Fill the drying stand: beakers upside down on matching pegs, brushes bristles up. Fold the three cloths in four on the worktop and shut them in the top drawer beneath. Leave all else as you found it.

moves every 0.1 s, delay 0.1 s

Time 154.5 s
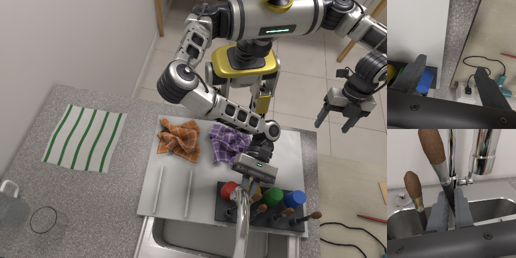C562 R536669282464524410408478531011e493623349 L609666340494596474598500478072e674639380

R501500500500500500497
R500500500500500500497
R500501500500500499497
R499503500501500499497
R498504499501500498500
R497505498502500498497
R497507498502500498500
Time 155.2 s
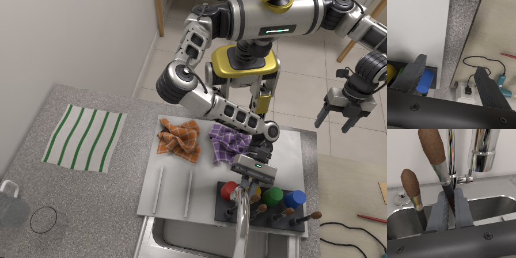C562 R535670282465527410407480531011e492624350 L609666340494596474598500478072e674639380

R497508499502500497497
R496508499502500496497
R496507499502500496500
R496507499502501496497
R496507499502501496500
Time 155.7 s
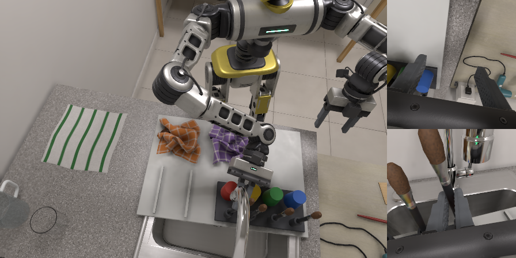C562 R533674281466532412406484530011e490625350 L609666340494596474598500478072e674639380

R496507499502500496500
R497507499501500496500
R497508500501500496500
R497508500501500496500e497502501
R498507500501500497500e498499501
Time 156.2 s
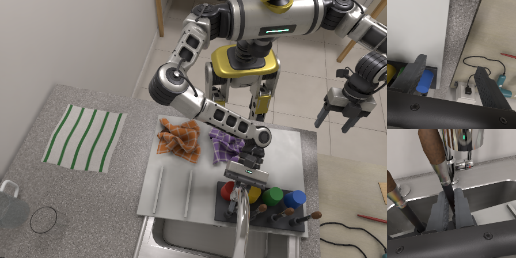C562 R531678281469537413405491530011e487627351 L609666340494596474598500478072e674639380

R498505500500500498500
R499503500500500499500
R499502500500500499500
hold
hold
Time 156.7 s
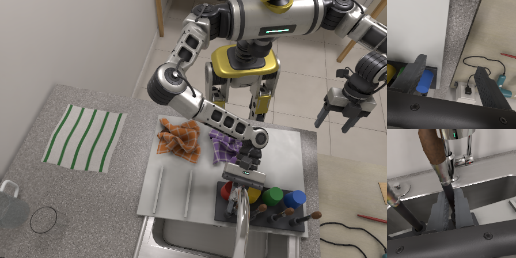C562 R531680280470538413405493530011e486628351 L609666340494596474598500478072e674639380

hold
R500500500500500500520
hold
hold
hold
hold
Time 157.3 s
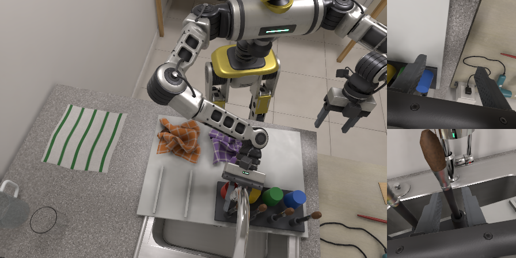C562 R531680280470538413405493530031e486628351 L609666340494596474598500478072e674639380

hold
R501499503
R502498506
R504496509
R505494513
R507492516501499501500
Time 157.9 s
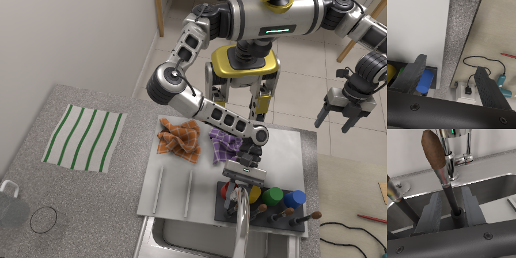C562 R532679284470538413405493530031e486627351 L609666340494596474598500478072e674639380

R507491518501498501500
R507491518502496502500
R506492517504493504500
R506493517506490505500
R505493516507487506500
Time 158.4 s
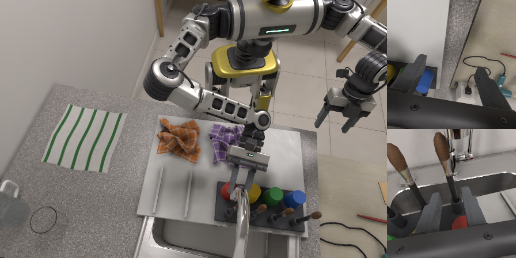C562 R535674293475541412403488521031e482623354 L609666340494596474598500478072e674639380

R505492516508486507500e486485512
R505492517508487507500e487484512
R505493517507487507500e488487512
R505494516507486507500
R505493515508486507500
